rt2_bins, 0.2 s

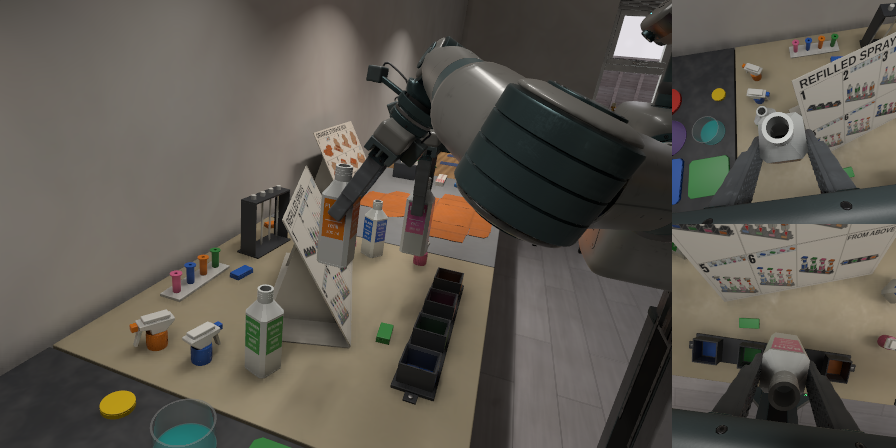R 453 40 269, 0 0 -100, 0 -100 0, 54. L 537 296 325, 50 0 -86, 0 -100 0, 54. Base. Camera 314 968 563, 31 -88 -36, -93 -36 9

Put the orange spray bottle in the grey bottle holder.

0 128 128 128 128 128 128 156 128 128 128 128 128 128 155 96 102 128
